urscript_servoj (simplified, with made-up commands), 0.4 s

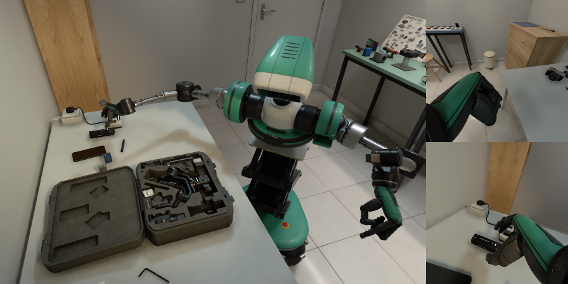R joints -38 77 65 87 25 -92 118, 378 -801 856, 23 -48 -85, -64 -73 24, 60, tips 15 9 125, 23 84 126, 6 85 125, -10 40 67, -22 39 60. L joints 78 75 -30 110 60 -79 89, 624 375 981, 47 -39 -79, -64 -77 0, 0, tips 21 -44 80, 17 -48 124, 6 -44 74, -10 -41 66, -22 -39 59. Torso joints 95. Base. Camera 1235 215 1615, -73 -35 -58, -45 89 2
right: servoj([-0.6701, 1.3458, 1.1417, 1.5181, 0.4371, -1.6063, 2.0662])
right: rq_move(95)
right: set_thumb([0.015, 0.009, 0.125])
right: set_index([0.023, 0.084, 0.126])
right: set_middle([0.006, 0.085, 0.125])
right: set_ring([-0.010, 0.040, 0.067])
right: set_little([-0.022, 0.039, 0.060])
left: servoj([1.3555, 1.3110, -0.5217, 1.9126, 1.0514, -1.3771, 1.5459])
left: rq_move(255)
left: set_thumb([0.021, -0.044, 0.080])
left: set_index([0.017, -0.048, 0.124])
left: set_middle([0.006, -0.044, 0.074])
left: set_ring([-0.010, -0.041, 0.066])
left: set_little([-0.022, -0.039, 0.059])
set_torso([0.095])
set_base([0.000, 0.000, 0.0000])

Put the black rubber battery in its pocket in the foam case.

right: servoj([-0.6841, 1.3828, 1.0596, 1.3994, 0.4581, -1.5704, 2.1221])
right: set_index([0.023, 0.085, 0.126])
right: set_middle([0.006, 0.084, 0.126])
right: set_ring([-0.010, 0.040, 0.066])
right: set_little([-0.021, 0.038, 0.059])
left: set_ring([-0.010, -0.041, 0.067])
set_base([0.000, 0.000, 0.0002])
